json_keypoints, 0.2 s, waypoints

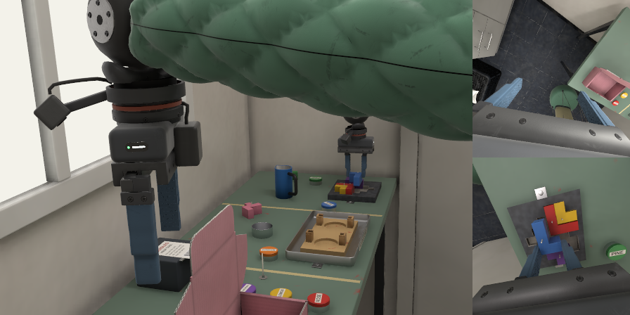R 373 -866 69, 0 0 -100, 95 -31 0, 38. L 767 422 387, 0 0 -100, 0 -100 0, 110. Base. Camera 660 914 593, 6 -97 -25, -100 -5 -5
{"right": {"points": [373.3, -865.8, 189.0, 345.5, -856.7, 69.0, 400.7, -874.8, 68.9]}, "left": {"points": [766.8, 422.3, 506.7, 766.6, 357.3, 386.7, 766.6, 487.3, 386.7]}, "base": [0.0, 0.0, 0.000]}

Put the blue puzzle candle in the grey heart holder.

{"right": {"points": [374.4, -866.9, 187.5, 351.1, -859.2, 67.6, 397.1, -874.1, 67.4]}, "left": {"points": [767.1, 422.1, 506.6, 766.8, 357.1, 386.6, 766.8, 487.1, 386.6]}}
